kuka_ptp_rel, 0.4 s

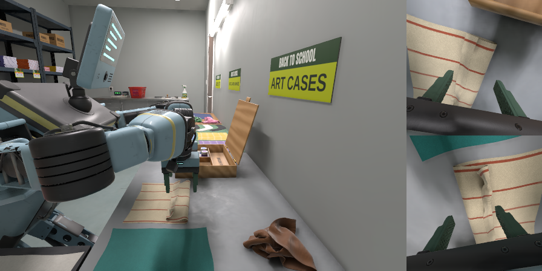R joints 141 39 -98 108 106 -78 -23, 500 -128 74, 1 18 -98, -100 0 -1, 75. L joints 133 17 -89 95 100 -83 -11, 499 -8 72, -1 -17 -99, 100 1 -1, 75. Torso joints 275. Base. Camera 524 -751 398, 7 97 -23, 100 -6 2

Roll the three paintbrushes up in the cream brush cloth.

R: PTP_REL {A1 -1.50, A2 -1.56, A3 -0.76, A4 -1.52, A5 -0.39, A6 -0.46, A7 -0.12}
R: GRIP(60.2)
L: PTP_REL {A1 -1.26, A2 -1.55, A3 -0.83, A4 -2.03, A5 -0.39, A6 -0.32, A7 -0.64}
L: GRIP(60.1)
